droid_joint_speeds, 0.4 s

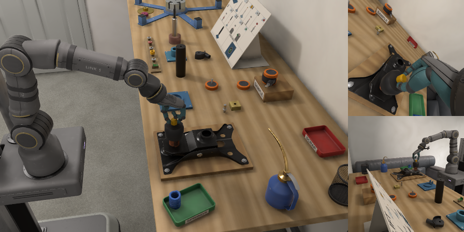R joints 10 1 2 106 2 36 -4, 507 -47 154, 0 0 -100, 99 -10 0, 10, tips 13 21 104, 13 52 106, 5 37 62. Torso joints 456. Base. Camera 392 -816 817, 11 76 -64, 99 -15 -1

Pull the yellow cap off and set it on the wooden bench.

[0.00, 0.00, 0.00, 0.00, 0.00, 0.00, 0.00, 1.00, 0.005, 0.047, -0.018, 0.008, -0.041, -0.020, 0.000, 0.000, -0.012, 0.000, 0.000, 0.000, 0.000]
